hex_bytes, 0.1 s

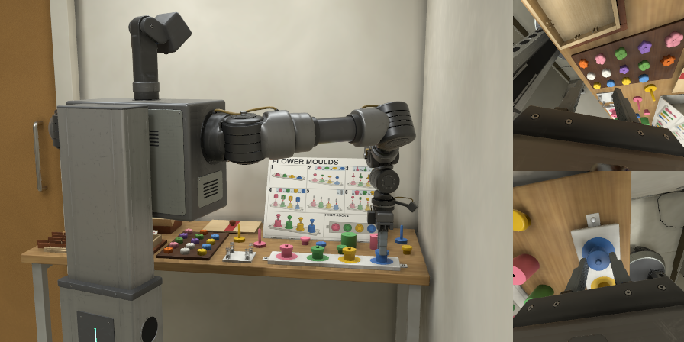R 369 521 1650, 0 100 0, -10 0 -100, 39. L -290 430 1830, 32 90 -30, 68 0 73, 54. Base. Camera 574, 0 17 99, 100 1 0

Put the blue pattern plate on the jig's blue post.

7FF802805800800800AE680080080080080080081A800800800
